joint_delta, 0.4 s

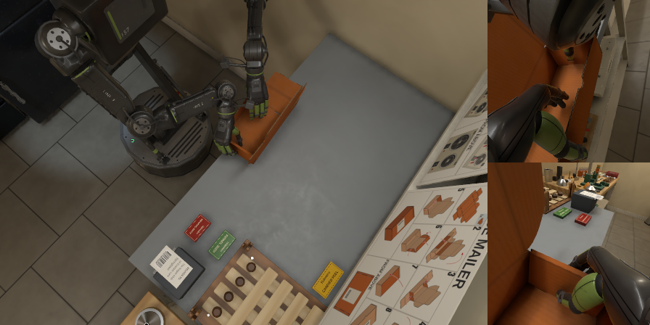R joints 46 2 -68 76 -2 -109 144, 540 -49 832, 46 5 -89, 15 -99 3, 20, tips 18 25 124, 21 62 125, 4 60 124, -13 58 121, -28 61 109. L joints 54 44 -73 103 56 -56 15, 474 126 842, -7 5 -100, -73 68 9, 87, tips 15 5 124, 21 -103 125, 5 -91 128, -13 -103 122, -28 -102 103. Torso joints 449. Base. Camera 802 -403 1982, -17 27 -95, 80 60 3

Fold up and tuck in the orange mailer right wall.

R498500498496499500501485t498504499i500497500m500499500r500499500l500499500 L542521549516605499421509t500504500i500500500m499489498r500500500l500500500 B500500500
